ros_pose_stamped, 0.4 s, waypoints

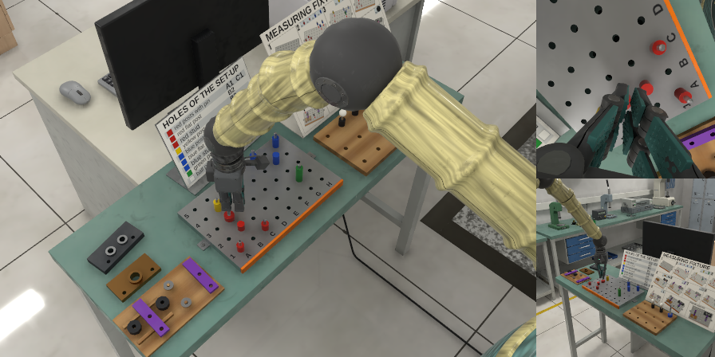R 820 -74 89, 0 1 -100, -72 69 0, 6. Camera 136 356 1212, 48 -38 -79, -64 -77 -3
pose: {position: {x: 0.8202, y: -0.0741, z: 0.0886}, orientation: {x: -0.391, y: 0.920, z: 0.003, w: 0.003}}
gripper: {position: 0.0063}

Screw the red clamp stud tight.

pose: {position: {x: 0.8168, y: -0.0677, z: 0.0858}, orientation: {x: -0.163, y: 0.987, z: 0.000, w: 0.002}}
gripper: {position: 0.0005}
